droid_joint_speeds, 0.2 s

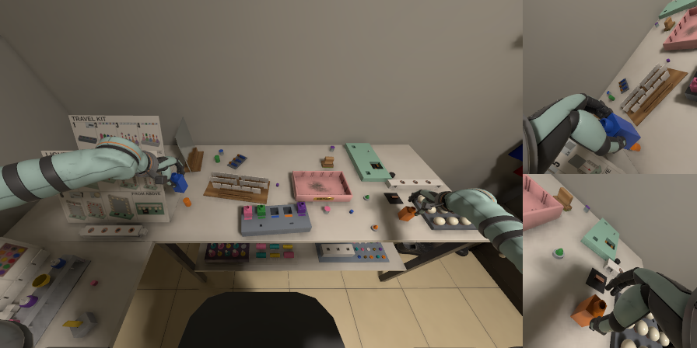R joints 14 65 -16 67 76 -47 20, 462 -600 85, 0 0 -100, 96 -28 0, 50, tips 12 9 105, 20 71 106, 5 71 106. L joints 53 82 -56 123 75 -68 72, 456 269 253, 1 0 -100, -98 18 -1, 27, tips 13 -19 104, 20 -58 105, 6 -59 104. Torso joints 342. Base. Head 0 45. Camera 93 -1 673, 68 0 -73, 0 -100 0

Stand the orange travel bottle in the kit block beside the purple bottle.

[0.06, -0.18, -0.07, -0.22, -0.15, 0.14, -0.06, 0.38, 0.000, 0.000, 0.000, 0.000, 0.000, 0.000, 0.000, 0.000, 0.000, 0.00, 0.00, 0.00, 0.00, 0.00, 0.00, 0.00, 0.85, 0.000, 0.000, 0.000, 0.000, 0.000, 0.000, 0.000, 0.000, 0.000, 0.000, 0.000, 0.000, 0.00, 0.00, 0.00]
